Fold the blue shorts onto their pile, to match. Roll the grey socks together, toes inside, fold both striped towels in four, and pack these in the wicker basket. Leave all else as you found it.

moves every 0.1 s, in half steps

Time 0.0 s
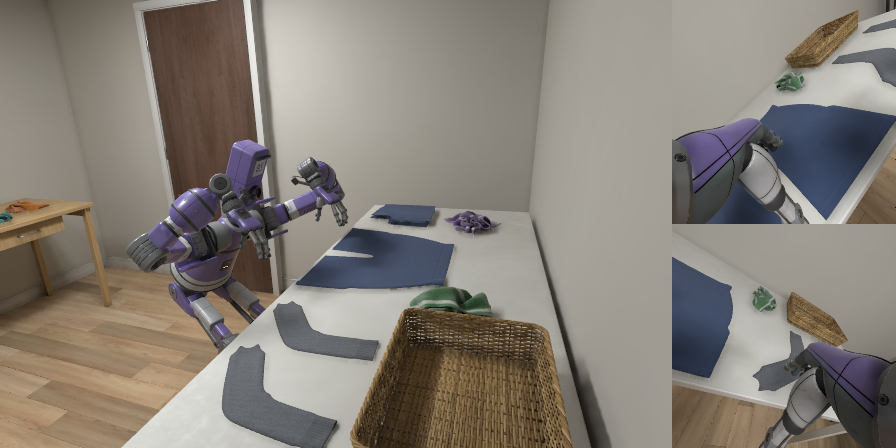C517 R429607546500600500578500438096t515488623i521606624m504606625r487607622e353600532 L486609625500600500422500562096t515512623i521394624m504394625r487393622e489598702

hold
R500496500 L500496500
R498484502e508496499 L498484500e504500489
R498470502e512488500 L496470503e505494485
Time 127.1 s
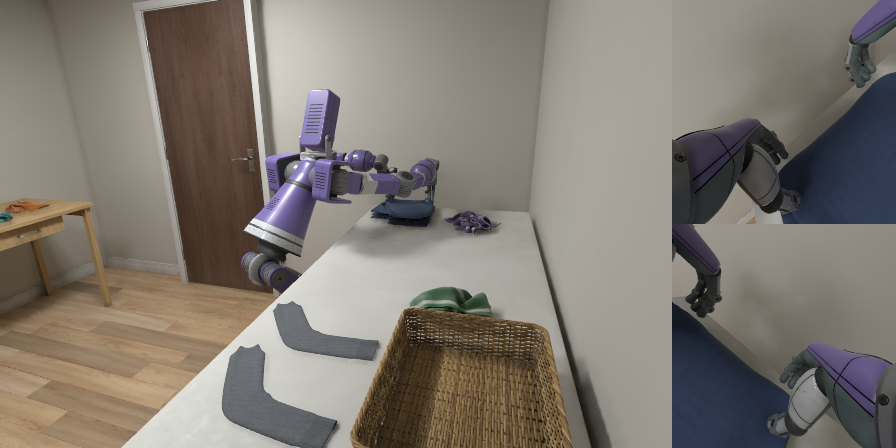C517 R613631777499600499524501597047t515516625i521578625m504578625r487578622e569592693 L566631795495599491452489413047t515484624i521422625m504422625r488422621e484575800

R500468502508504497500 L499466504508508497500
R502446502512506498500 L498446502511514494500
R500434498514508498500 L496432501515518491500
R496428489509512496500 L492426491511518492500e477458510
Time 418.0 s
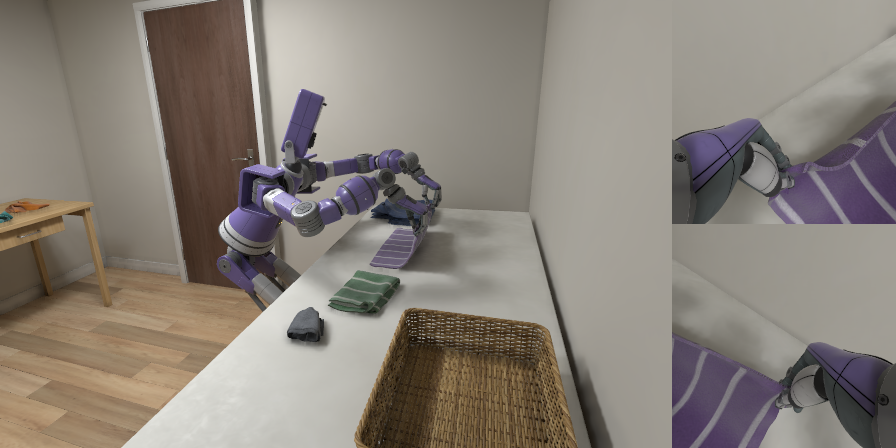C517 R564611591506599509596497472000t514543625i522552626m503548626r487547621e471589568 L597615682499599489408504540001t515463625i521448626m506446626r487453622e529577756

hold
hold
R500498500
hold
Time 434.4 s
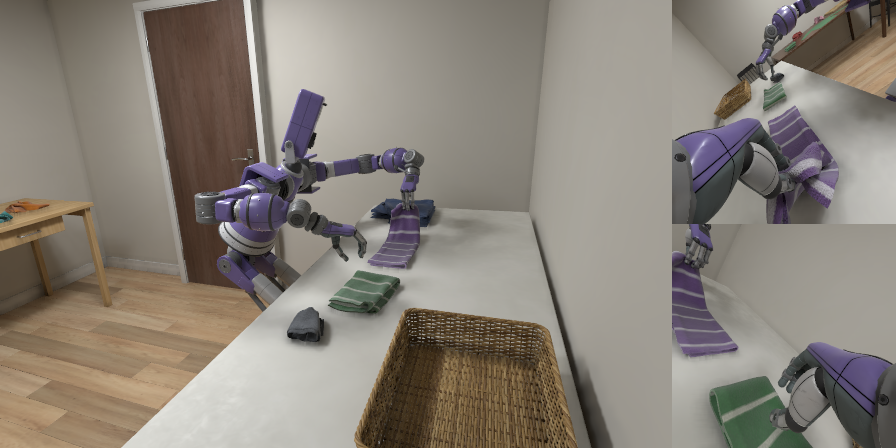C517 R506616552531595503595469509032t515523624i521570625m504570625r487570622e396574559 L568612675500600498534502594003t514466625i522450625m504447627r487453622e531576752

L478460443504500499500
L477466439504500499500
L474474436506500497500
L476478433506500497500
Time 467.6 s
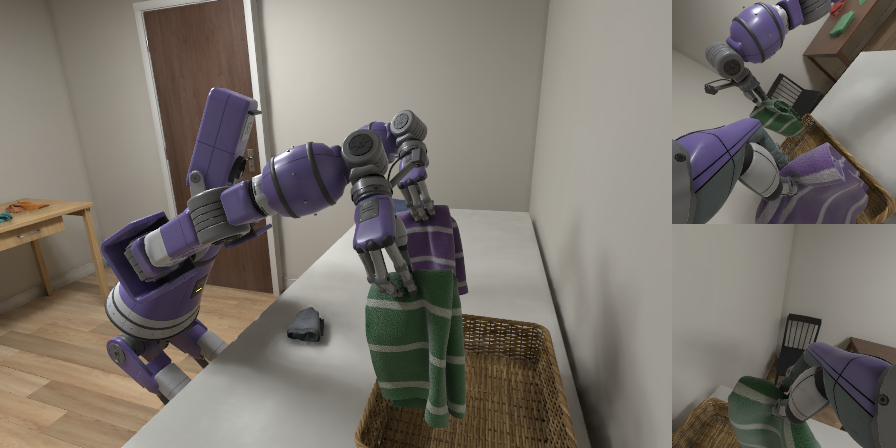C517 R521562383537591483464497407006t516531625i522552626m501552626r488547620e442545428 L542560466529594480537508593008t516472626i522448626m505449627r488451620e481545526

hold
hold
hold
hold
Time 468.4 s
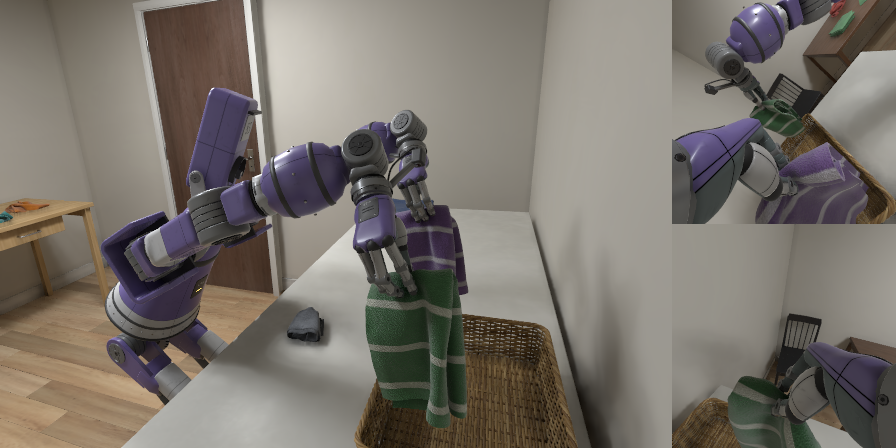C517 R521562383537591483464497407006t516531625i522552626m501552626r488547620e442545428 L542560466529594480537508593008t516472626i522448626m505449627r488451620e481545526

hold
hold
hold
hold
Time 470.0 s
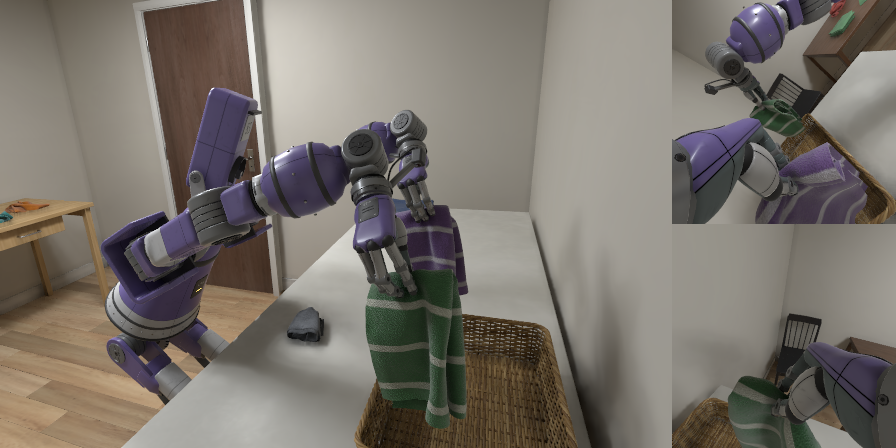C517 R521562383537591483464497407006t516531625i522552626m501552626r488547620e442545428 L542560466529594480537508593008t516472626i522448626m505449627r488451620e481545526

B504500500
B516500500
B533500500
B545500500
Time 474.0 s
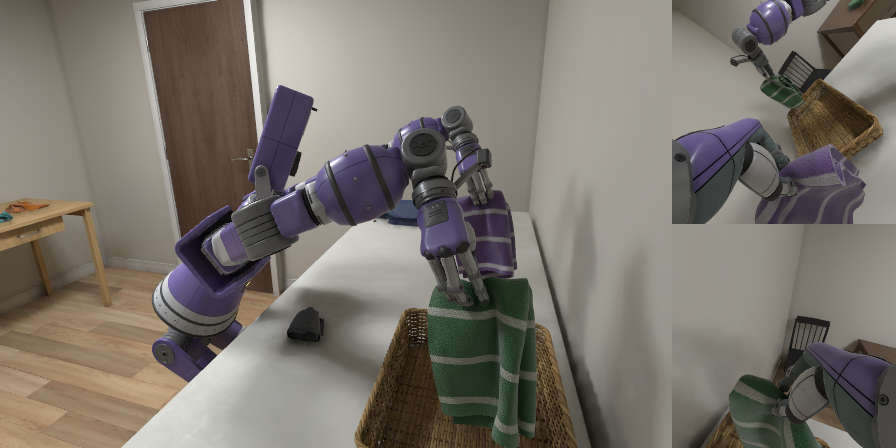C517 R543562375537591482464496407006t516531625i522552626m501552626r488547620e465548416 L583560494532594484523508597009t515472626i522449626m505449627r488451620e514545545

hold
hold
hold
hold
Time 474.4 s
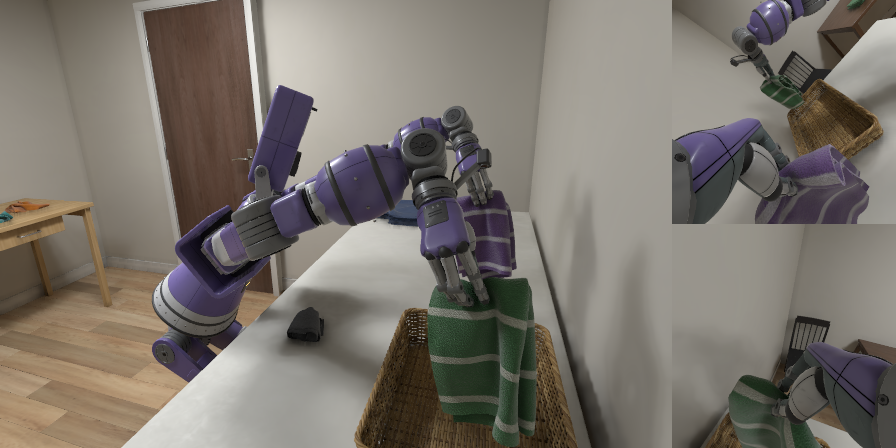C517 R543562375537591482464496407006t516531625i522552626m501552626r488547620e465548416 L583560495532594484523508597009t515472626i522449626m505449627r488451620e514545545

hold
hold
hold
hold
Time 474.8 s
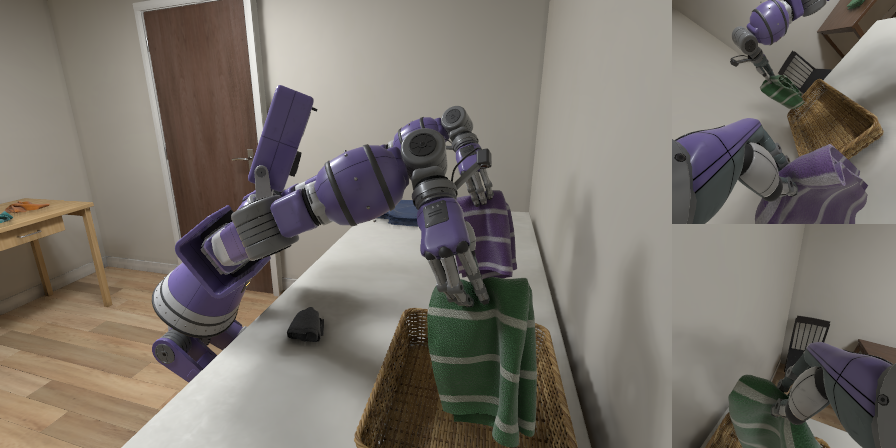C517 R543562375537591482464496407006t516531625i522552626m501552626r488547620e465548416 L583560495532594484523508597009t515472626i522449626m505449627r488451620e514545545

hold
hold
hold
hold
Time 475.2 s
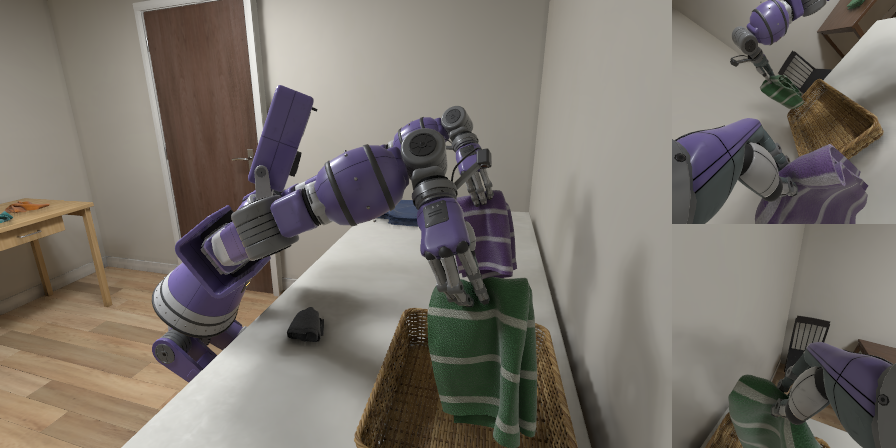C517 R543562375537591482464496407006t516531625i522552626m501552626r488547620e465548416 L583560495532594484523508597009t515472626i522449626m505449627r488451620e514545545

hold
hold
hold
hold
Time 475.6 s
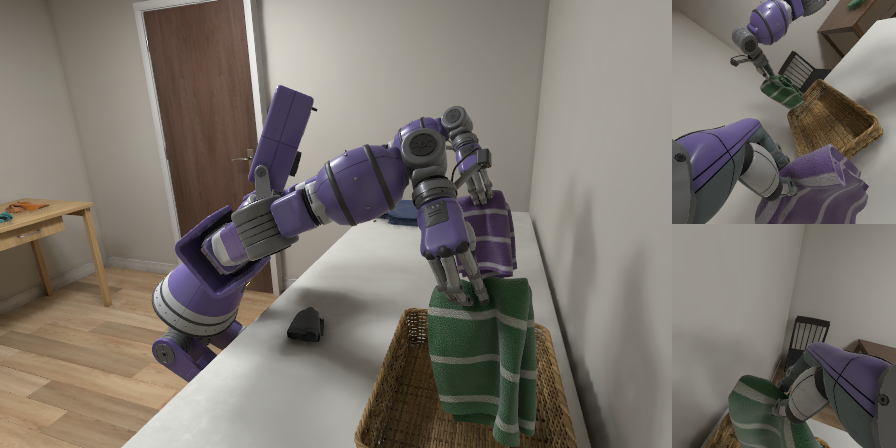C517 R543562375537591482464496407006t516531625i522552626m501552626r488547620e465548416 L583560495532594484523508597009t515472626i522449626m505449627r488451620e514545545

hold
R502512500500500502500
R508526499501498506500
R514544498501498508500
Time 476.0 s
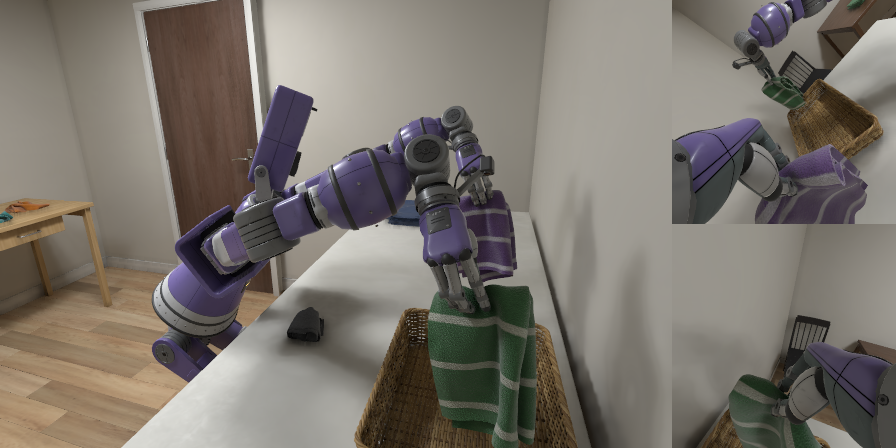C517 R544565375534592483465496407006t516531625i522552626m501552626r488547620e466549416 L583560495532594484523508597009t515472626i522449626m505449627r488451620e514545545

R516556497502498510500
R516562497502498512500
R518562497502496512500
R516554497502496510500
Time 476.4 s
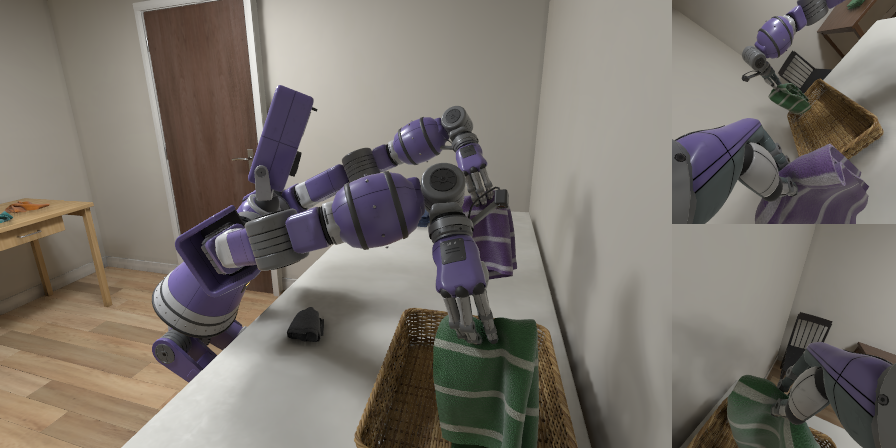C517 R548578374527595485467494406006t516531625i522552626m501552626r488547620e470553416 L583560495532594484523508597009t515472626i522449626m505449627r488451620e514545545

R514548498502498510500
R510536498501498508500
R508528499
hold
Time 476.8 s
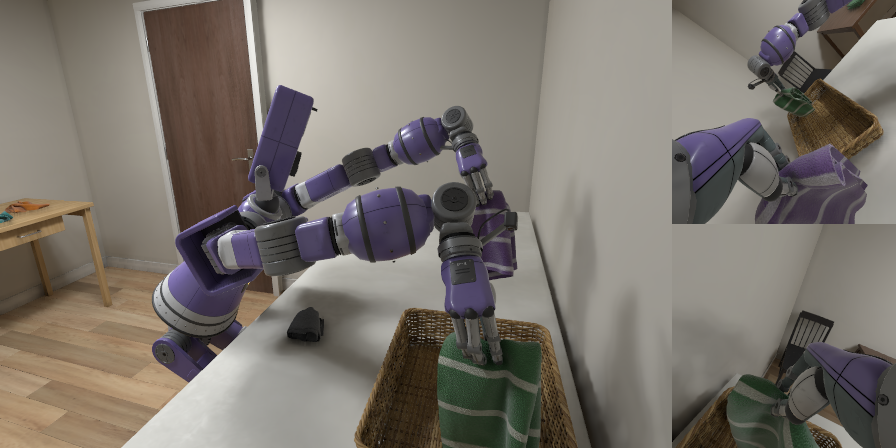C517 R549585374523596486468494405006t516531625i522552626m501552626r488547620e473557417 L584560495532594484523508597009t515472626i522449626m505449627r488451620e514545545

hold
R500498500
hold
R500500500
Re500492502
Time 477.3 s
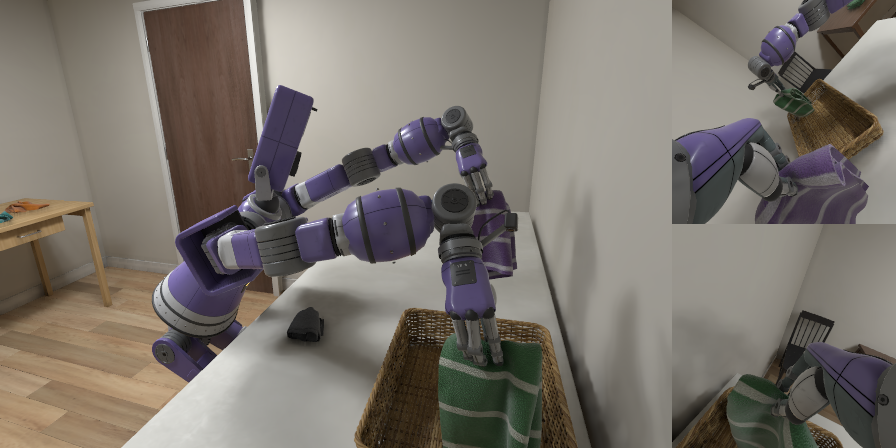C517 R550585374523596486468494405006t516531625i522552626m501552626r488547620e473557417 L583560494532594484523508597009t515472626i522449626m505449627r488451620e514545545

hold
hold
hold
hold
R500500500500500502500
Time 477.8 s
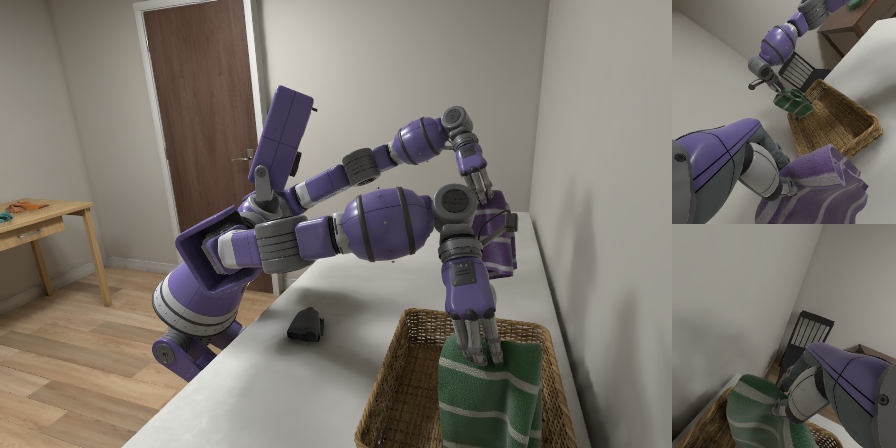C517 R549585374523596486468494405006t516531625i522552626m501552626r488547620e473556417 L583560494532594484523508597009t515472626i522449626m505449627r488451620e514546545

hold
hold
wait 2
R500500498
R502504487498500500500
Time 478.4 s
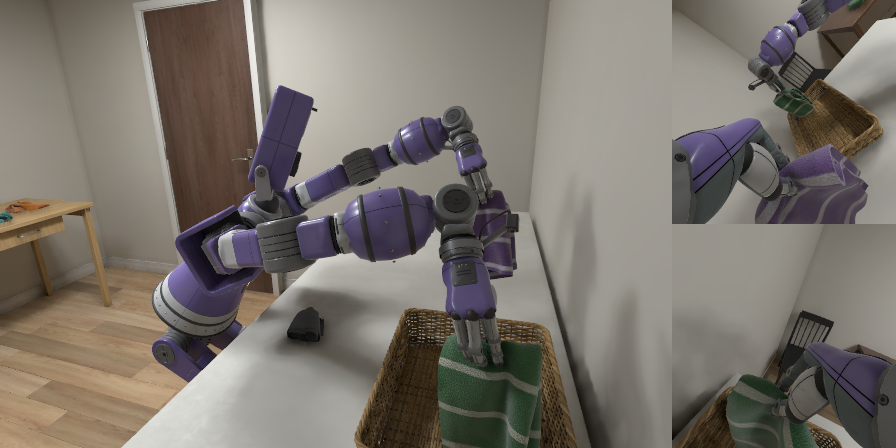C517 R549585374522596486468493405006t516531625i522552626m501552626r488547620e474556417 L583560495532594484523508597009t515472626i522449626m505449627r488451620e514546545

R509510480
R516520487496502501500
R521530506494502501500
R526532530492502501500
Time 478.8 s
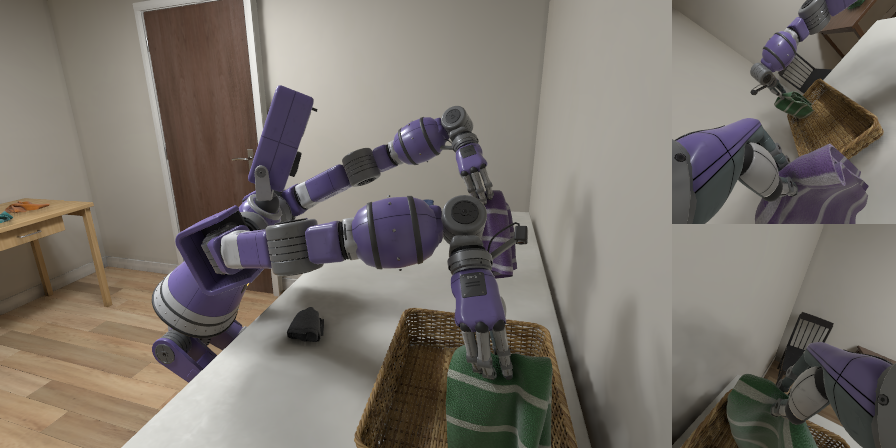C517 R553590372521596482467490406006t516531625i522552626m501552626r488547621e477558419 L584560495532594484523508597009t515472626i522449626m505449627r488451620e514546545

R525528546492502501500
R524528557492502501500
R522532555494502503500
R522536553494502503500
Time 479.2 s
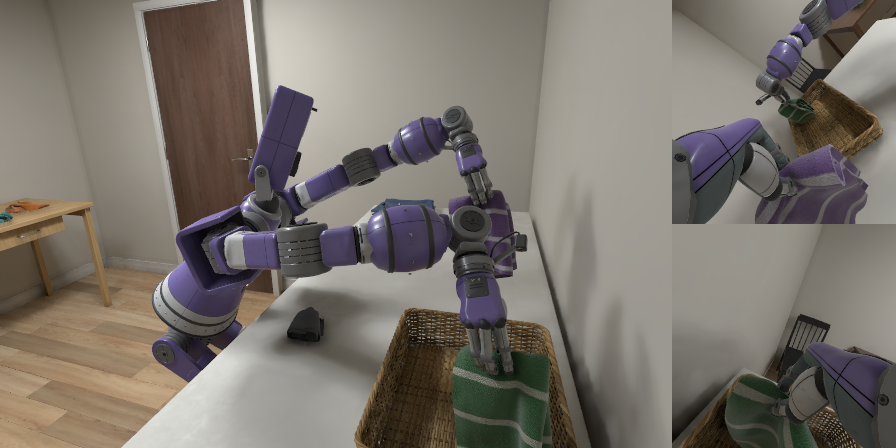C517 R558597383519595477466485407006t516532625i522553626m501553626r488547621e481561422 L583560495532594484523508597009t515472626i522449626m505449627r488451620e514546545

R521538551494504503500r500497498e527510524
R521538549494504501500e531510525
R521540549494504503500m504486492e530512529
R521544547494504503500
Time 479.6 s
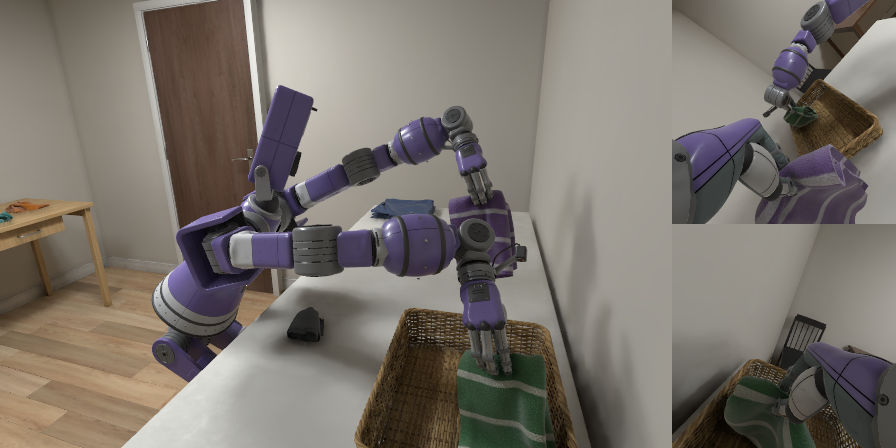C517 R562605393517595473464480409006t517532625i522553626m503553627r488547620e487563427 L583560495532594484523508597009t515472626i522449626m505449627r488451620e514545545

R520544545494502501500
R518548545496502501500m501484492
R518548543496502501500t504545477
R517548540496502503500
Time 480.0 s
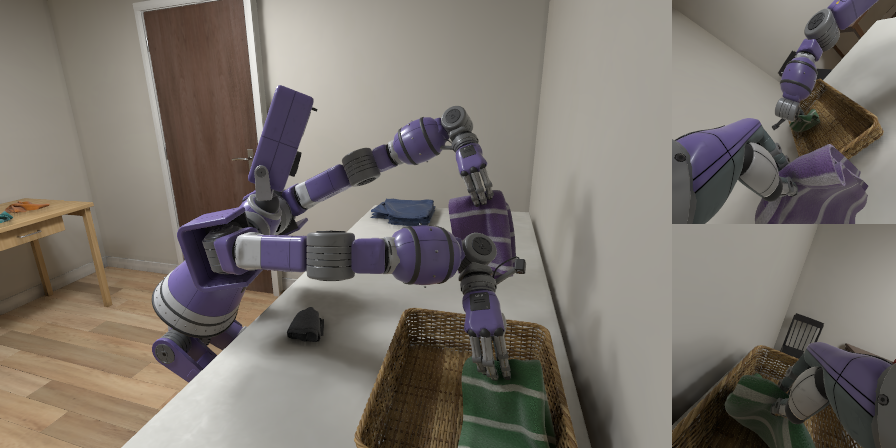C517 R566615402516594469462477410006t517532625i522553626m501553627r488546620e492568432 L583560494532594484523508597009t515472626i522449626m505449627r488451620e514545545

R517550540496502503500
R517550540496504501500t504546477
R517552540494502501500
R517552538
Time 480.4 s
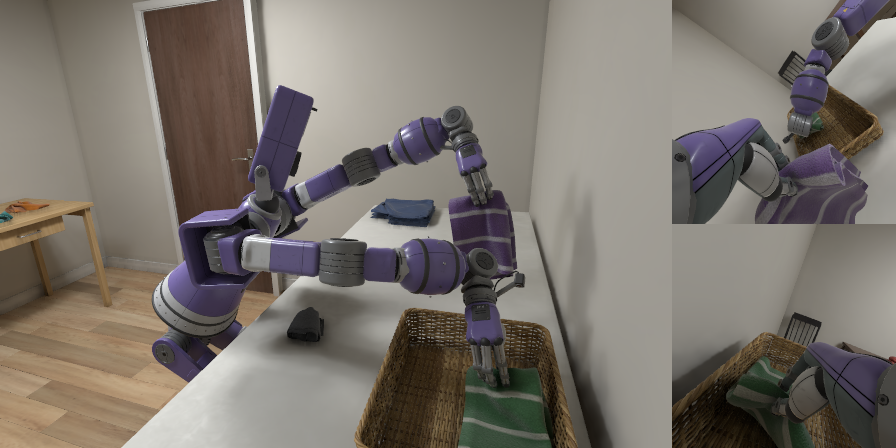C517 R570625410514593466461474412005t517533625i523553627m501553627r488546620e498575440 L583560495532594484523508597009t515472626i522449626m505449627r488451620e514545545

R515550536496502501500
R512546534496502501500
R511542528496500503500
R508534521496500503500
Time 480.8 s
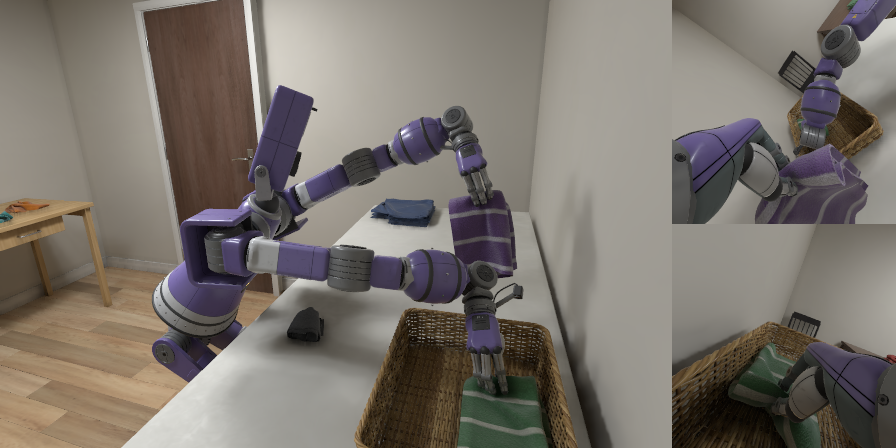C517 R572635417513592464461471413005t517533625i523554627m501553627r488546620e502582449 L583560495532594484523508597009t515472626i522449626m505449627r488451620e514545545

R505522515496502501500
R501510508
R501504504
hold
hold
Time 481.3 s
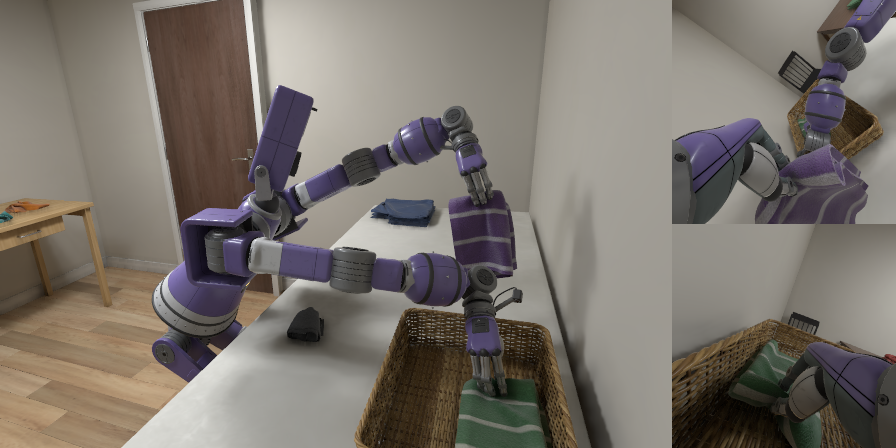C517 R573637418513592463460470413005t517533625i523554627m501553627r488546620e503585452 L583560494532594484523508597009t515472626i522449626m505449627r488451620e514545545

R500506500
R500510500
hold
hold
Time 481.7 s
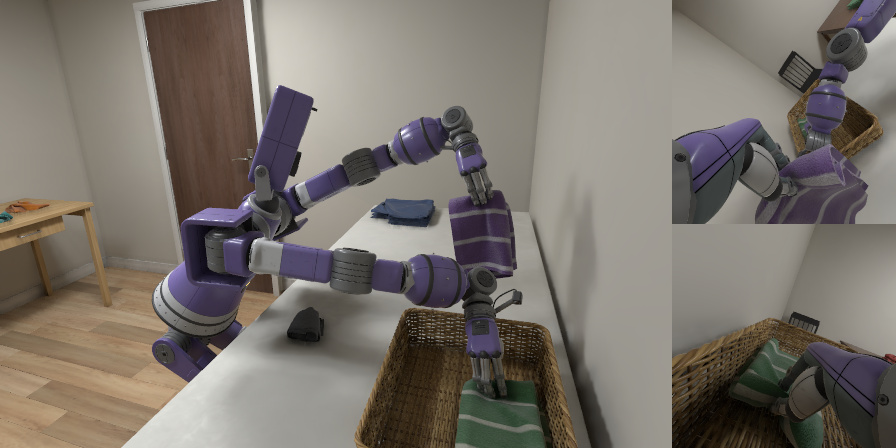C517 R573638418513592463460470413005t517533625i523554627m501553627r488546620e503586453 L583560495532594484523508597009t515472626i522449626m505449627r488451620e514545545

hold
R500500502t504540480i496475488m504488493r500501500
R503500504502500500500t501520492i498497498m503501497r499513502
R503500506t499493499i499516500m501518500r499524503
R503500506502498500500t498482500i499522499m502523499r499528502
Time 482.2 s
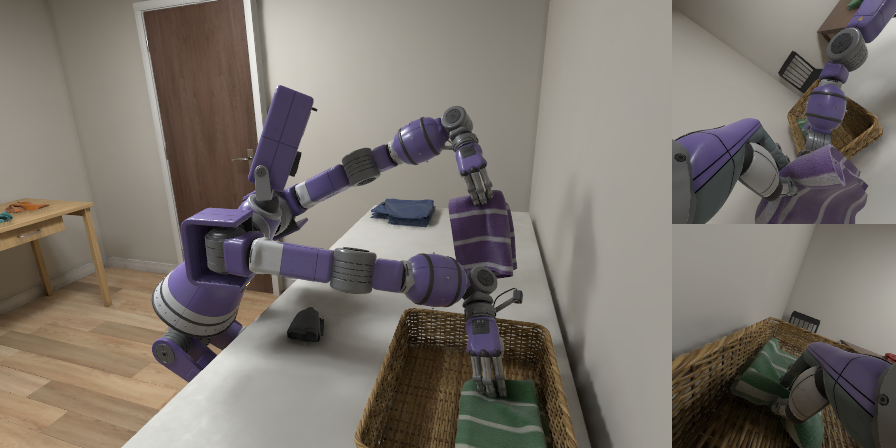C517 R573638419513592464460471413015t516532624i521562627m502563627r487562622e503586453 L583560495532594484523508597009t515472626i522449626m505449627r488451620e514545545

R501498508502498500500t498478499i499521497m502521498r501520500
R501496506504500497500i499515498r501511499
R503498506504500497500t500495499i500505499m501503499
R503498506t500501500i500500501m500499500
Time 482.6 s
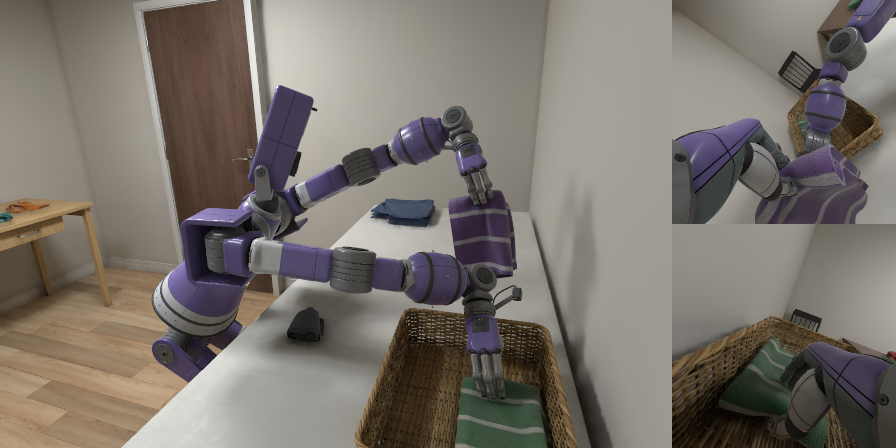C517 R574637420514593466461473412051t515514624i521580625m505579625r488578621e503585452 L583560495532594484523508597009t515472626i522449626m505449627r488451620e514545545

R503498508502498500500
R501498508i500498500
R501498506504500499500
R501498506504500499500
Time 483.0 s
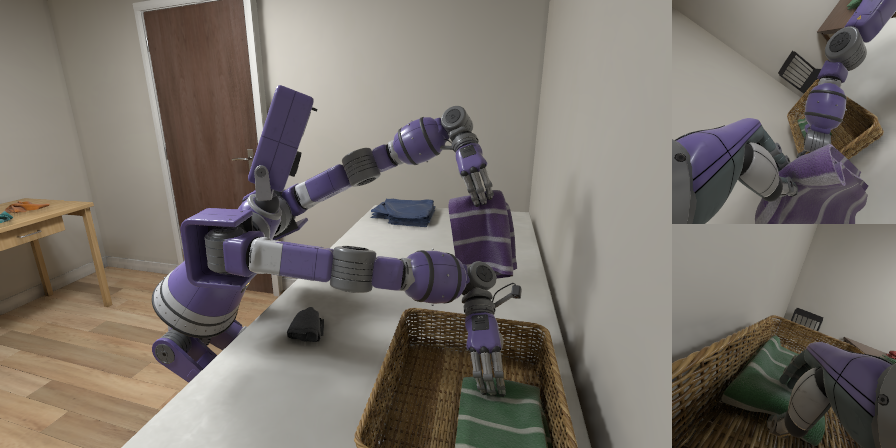C517 R574637422515593467461475411047t515516624i521577625m504578625r488578621e503585453 L583560495532594484523508597009t515472626i522449626m505449627r488451620e514545545

R503498506
R503498506502498500500e500490502
hold
hold
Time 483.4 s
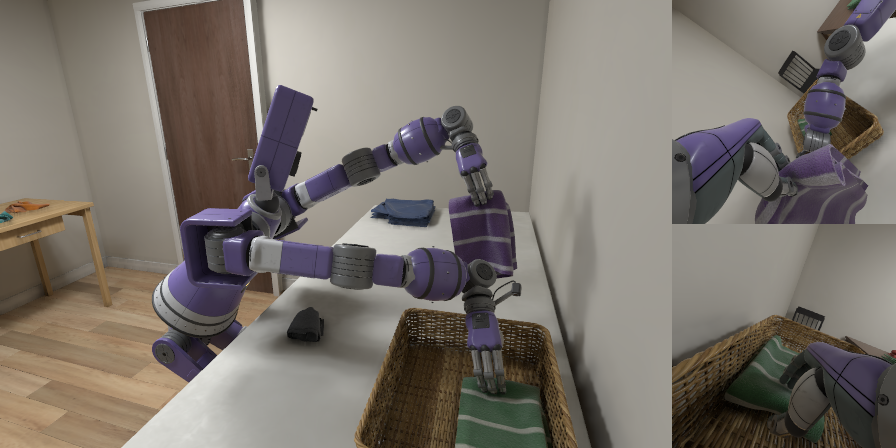C517 R574637423515594469462476411047t515516624i521577625m504578625r488578621e503583453 L583560495532594484523508597009t515472626i522449626m505449627r488451620e514545544

hold
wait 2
R501490504504500497500
R499478508506500497500
R499460508509498496500
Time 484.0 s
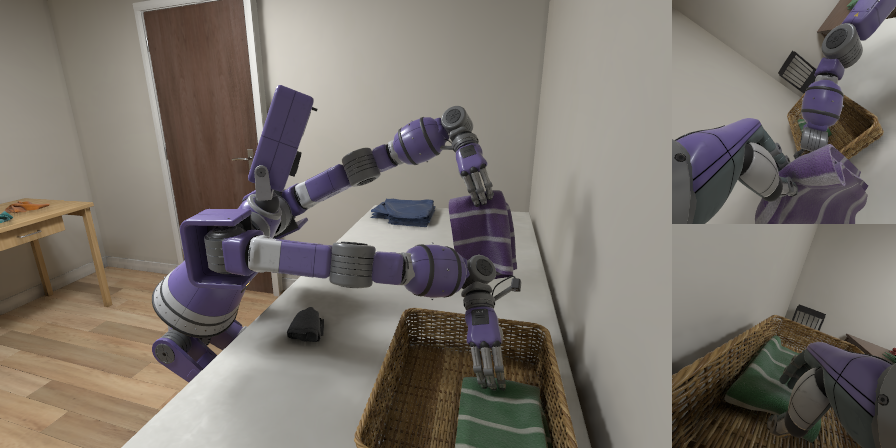C517 R574634424517594471462479410047t515516624i521577625m504578625r488578621e503582451 L583560494532594484523508597009t515472626i522449626m505449627r488451620e514545544

R497452509511496496500
R495444505511496496500
R491446504508498499500
R491450504508498499500
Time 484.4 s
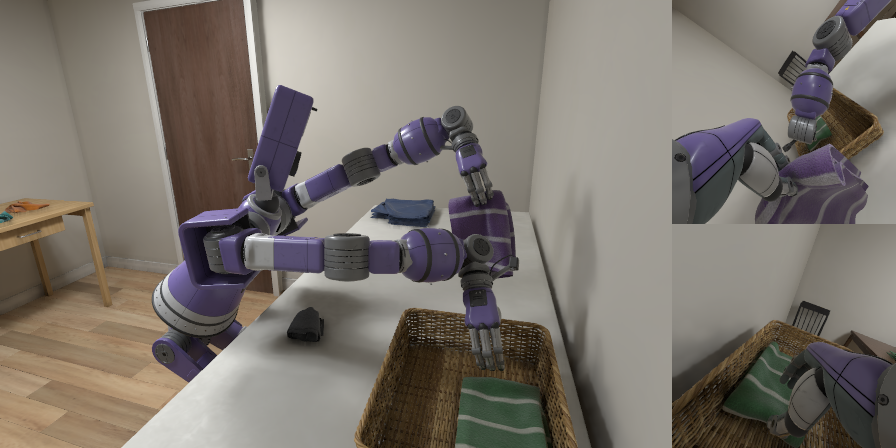C517 R573623425519596478463486408047t515516624i521577625m504578625r488578621e500574445 L583560494532594484523508597009t515472626i522449626m505449627r488451620e514545544

R491458504506498499500
R492468501
R492478501502500500500
R496488501
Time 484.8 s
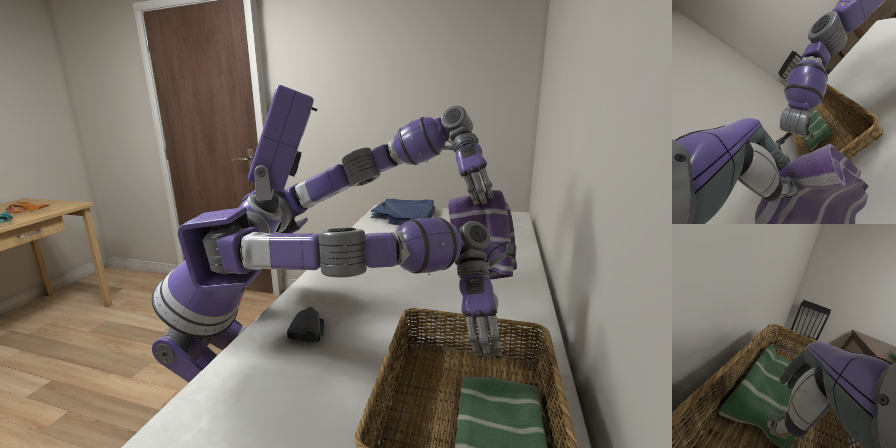C517 R572617426521596481464489407047t515516624i521577625m504578625r488578621e498570442 L583560495532594484523508597009t515472626i522449626m505449627r488451620e514545544

R500496500502500500500
R500500500
hold
hold
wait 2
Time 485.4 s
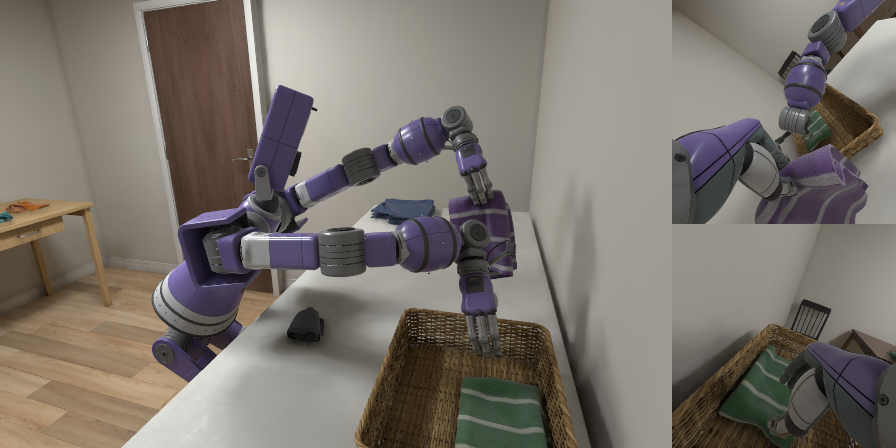C517 R572617426521596481464490407047t515516624i521577625m504578625r488578621e498570441 L583560495532594484523508597009t515472626i522449626m505449627r488451620e514545544

R488486500500494500500e491482483
R476470502498488502500e476470468 Le500500502
R460450503499482504500e463460452
R448444505497476507500e454460445
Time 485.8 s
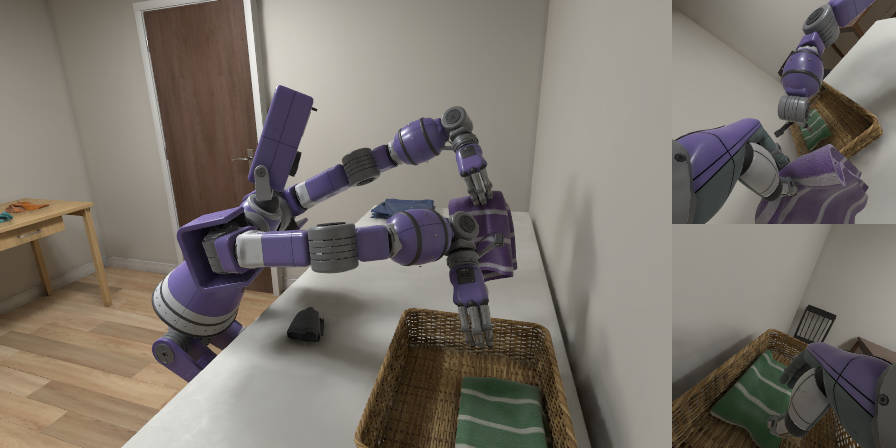C517 R566610427520596482473488404047t515516624i521577625m504578625r488578621e494565435 L584561495532594484523508597009t515472626i522449626m505449627r488451620e514545544

R444438506497472507500e446446447
R444454504497472509500e445454453
R450470503499470506500e445464455
R456488502499470506500e449486456
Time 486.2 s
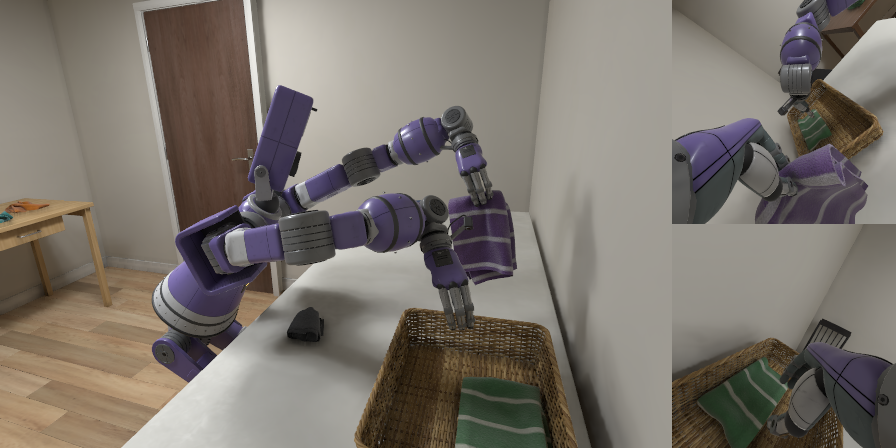C517 R555601428520597485495486401047t515516624i521577625m504578625r488578621e482556425 L583560495532594484523508597009t515472626i522449626m505449627r488451620e514545545

R457492500499470506500e449494456
R459494499497470505500e450496460
R459494499497470505500e450500462
R461496499497470505500e450510462
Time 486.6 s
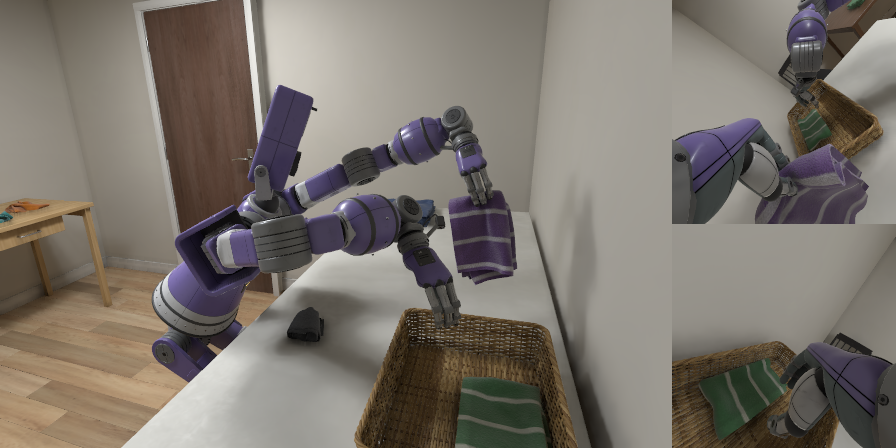C517 R546600428520597487517483403047t515516624i521577625m504578625r488578621e472555416 L583560495532594484523508597009t515472626i522449626m505449627r488451620e514545544

R465496498499470504500
R467496498499470504500
R467496500499470506500
R467498500497470505500
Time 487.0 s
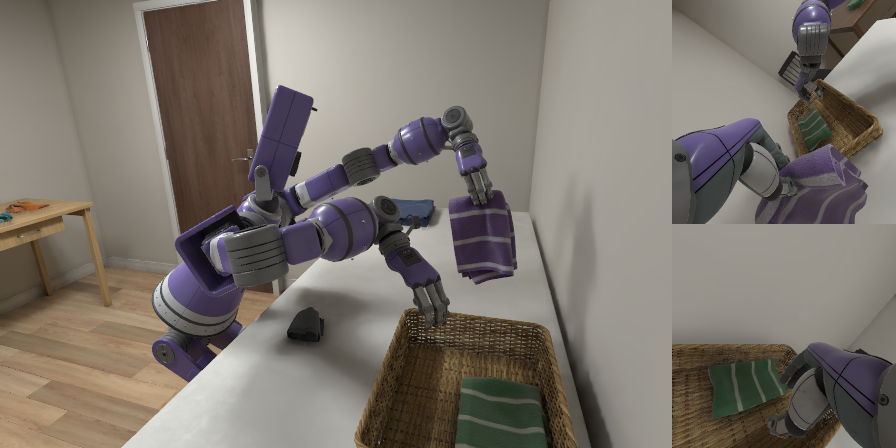C517 R539599428519598490538483409047t515516624i521577625m504578625r488578621e462558410 L583560495532594484523508597009t515472626i522449626m505449627r488451620e514545545

R467498500497470505500
R468500502497470505500
R470500503499470504500e455528478
R470500505499470504500e455532478
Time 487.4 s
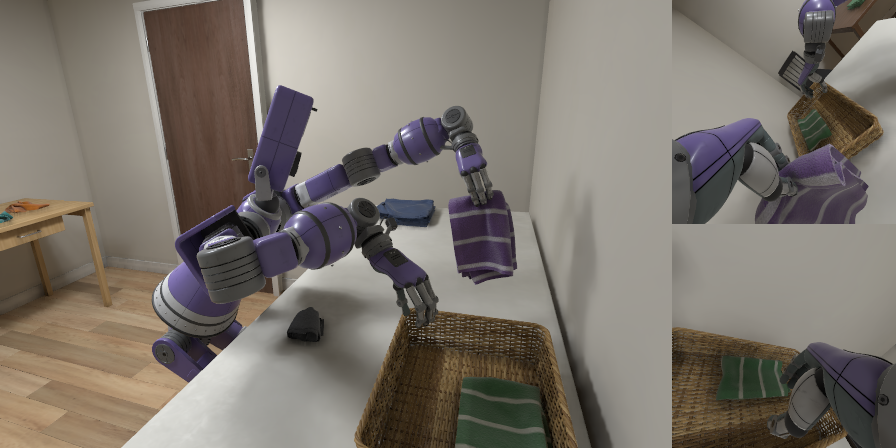C517 R533599428519598492557482420047t515516624i521577625m504578625r488578621e452562405 L583560495532594484523508597009t515472626i522449626m505449627r488451620e514545545

R470500505496470503500e454530480
R469500506496468503500
R470502505496470503500
R470502505496470503500
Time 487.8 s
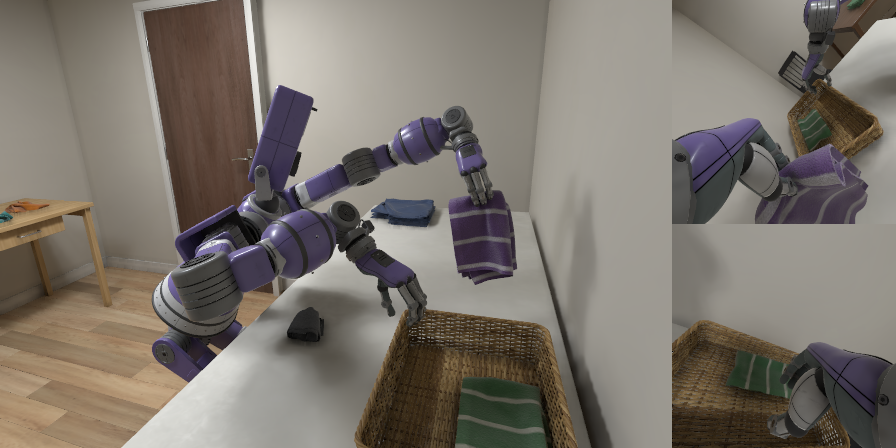C517 R527599429518598493574481435047t515516624i521577625m504578625r488578621e442567401 L583560495532594484523508597009t515472626i522449626m505449627r488451620e514545545

R472502505496470503500
R472504505498470502500
R473504507498470502500
R473504507496470503500
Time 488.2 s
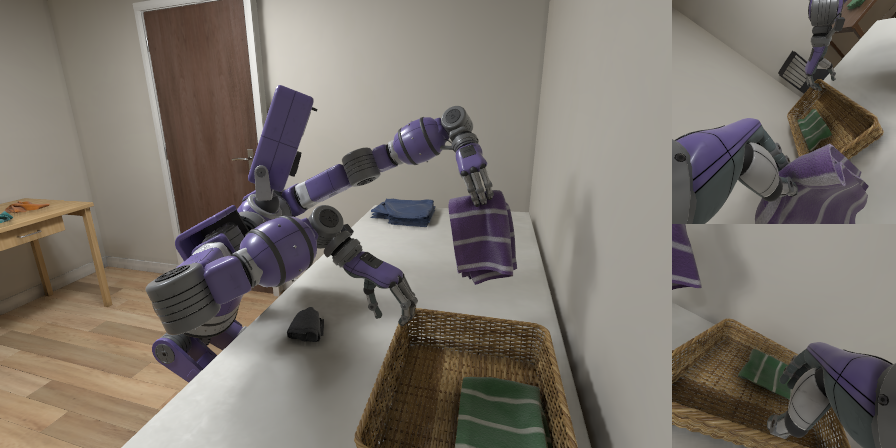C517 R521600431518598495586481453047t515516624i521577625m504578625r488578621e432571400 L583560494532594484523508597009t515472626i522449626m505449627r488451620e514545545

R473504507496470503500
R475506507496470503500
R477506506498472502500
R481504506498476502500
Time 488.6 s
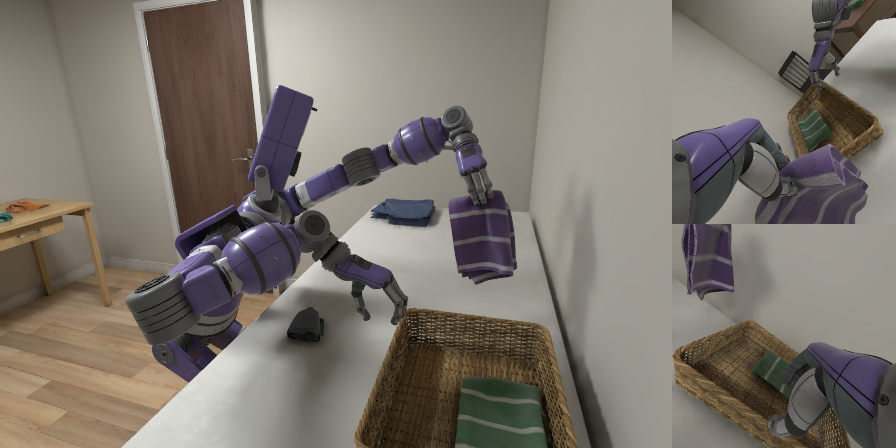C517 R516601432518598496594482472047t515516624i521577625m504578625r488578621e424575399 L583560495532594484523508597009t515472626i522449626m505449627r488451620e514545545

R487504504498482502500
R491504504498486502500
hold
R498500500
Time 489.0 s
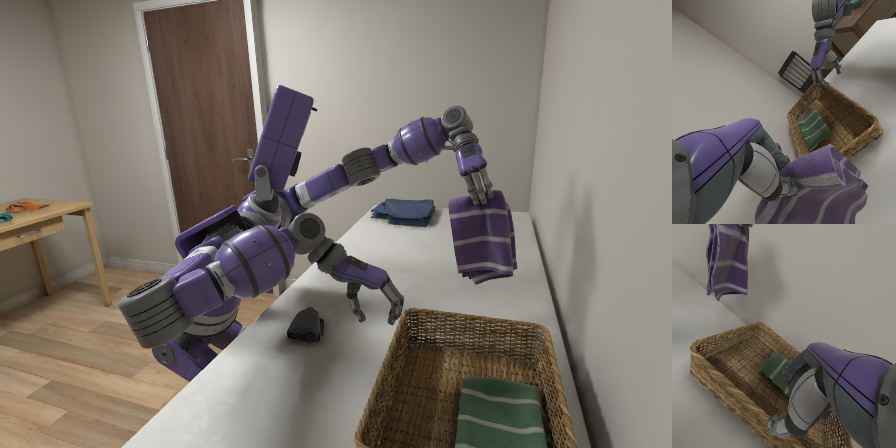C517 R514602433517599496596483480047t515516624i521577625m504578625r488578621e420577400 L583560495532594484523508597009t515472626i522449626m505449627r488451620e514545545

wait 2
B500498498
B500494493
B499488486
B498481478
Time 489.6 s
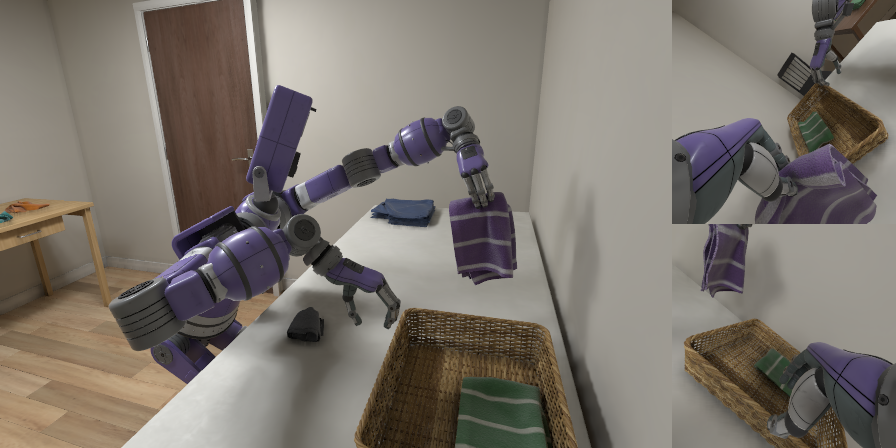C517 R511601427516599496596483477047t515516624i521577625m504578625r488578621e417577397 L582560487531594483526508596009t515472626i522449626m505449627r488451620e514545541

B497474471
B497470466
B497467462
B497464459
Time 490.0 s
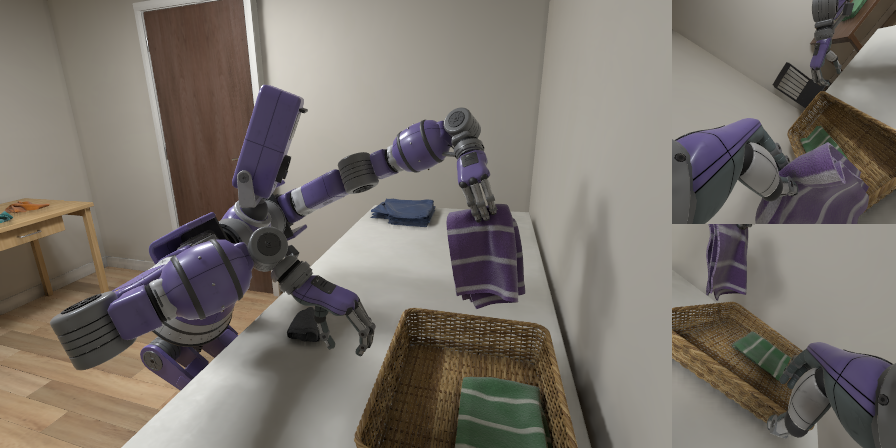C517 R496601406516599494593483468047t515516624i521577625m504578625r488578621e401577387 L573560459529594481535508593008t516472626i522448626m505449627r488451620e511545521

B496463457
B496464458
B497466460
B497469464
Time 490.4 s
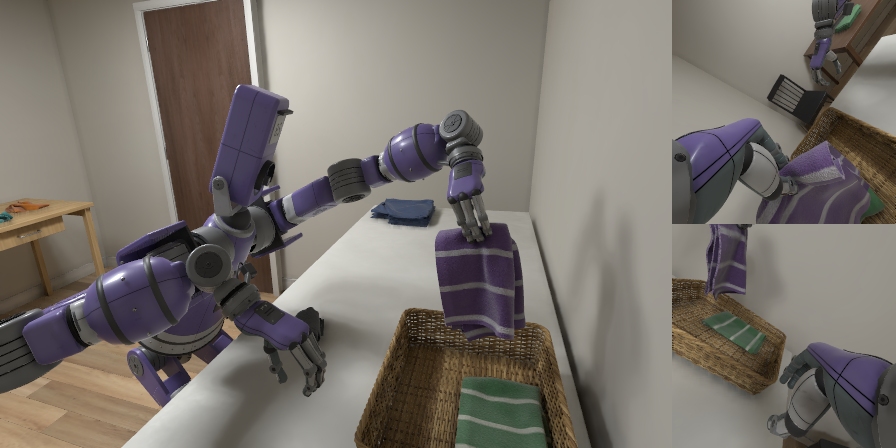C517 R476601384515599492589483457047t515516624i521577625m504578625r488578621e380577376 L558560427527594477546508588008t516472626i521448626m505449627r488451620e504545495

B497473469
B498478475
B499485482
B500491489
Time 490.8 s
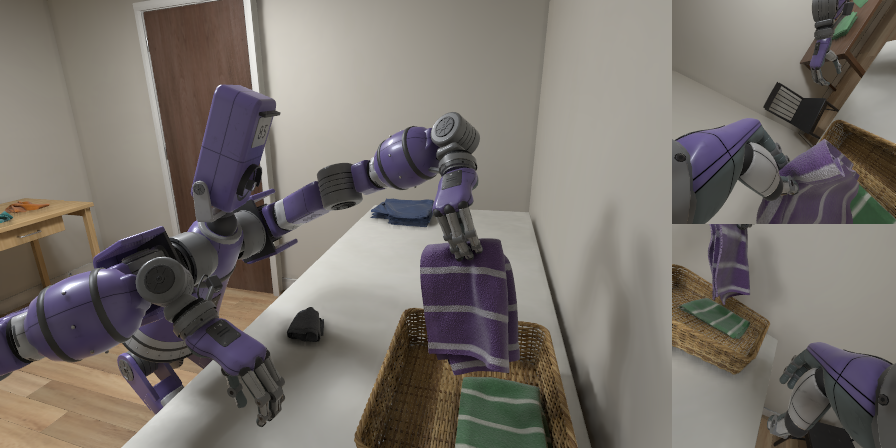C517 R463602372515599492586483451047t515516624i521577625m504578625r488578621e365577370 L548560409526594476552508585008t517472626i521448626m505449627r488451620e498545479

hold
hold
hold
hold
